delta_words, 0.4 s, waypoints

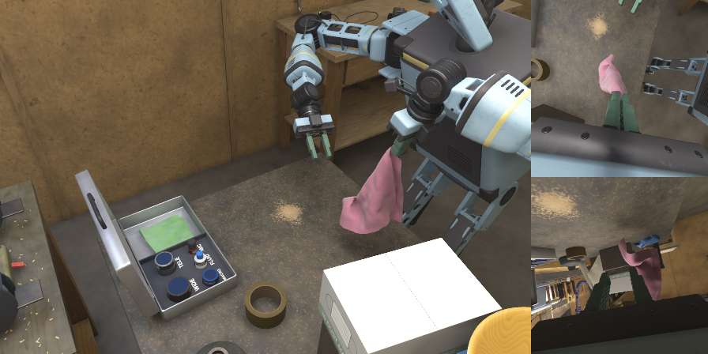R 160 758 993, 20 42 -88, 98 0 21, 32. L 302 586 789, -15 96 24, 86 0 51, 2. Base. Camera 930, 0 65 76, 100 0 0

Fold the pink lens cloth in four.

R right 0 L left 10 up 11 away 13 tipnear 1 tipright 1 open 1 B500500500
